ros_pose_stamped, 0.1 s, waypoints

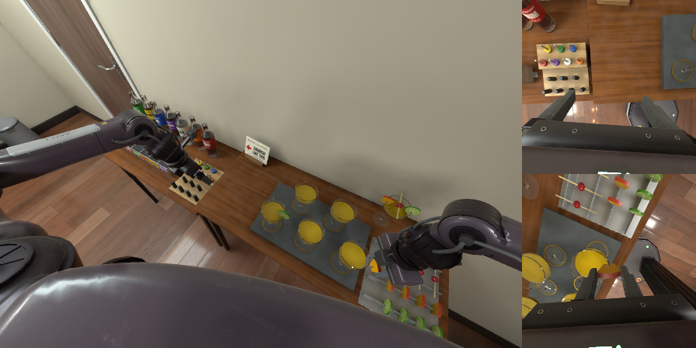R 300 -281 232, 1 0 -100, -98 -20 -1, 38. L 473 342 243, 27 -13 -96, -43 -90 0, 110. Base. Camera 124 16 819, 57 14 -81, 23 -97 0
right_pose: {position: {x: 0.3000, y: -0.2815, z: 0.2320}, orientation: {x: -0.775, y: 0.632, z: -0.004, w: 0.002}}
right_gripper: {position: 0.0378}
left_pose: {position: {x: 0.4727, y: 0.3418, z: 0.2434}, orientation: {x: 0.965, y: -0.216, z: 0.146, w: 0.034}}
left_gripper: {position: 0.1100}
base: {forward: 0.0000, left: 0.0000, turn_left: 0.000}

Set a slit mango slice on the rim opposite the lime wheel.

right_pose: {position: {x: 0.3146, y: -0.2288, z: 0.2404}, orientation: {x: -0.819, y: 0.573, z: -0.001, w: -0.002}}
right_gripper: {position: 0.0367}
left_pose: {position: {x: 0.4728, y: 0.3421, z: 0.2429}, orientation: {x: 0.965, y: -0.216, z: 0.146, w: 0.034}}
base: {forward: 0.0001, left: 0.0002, turn_left: 0.000}
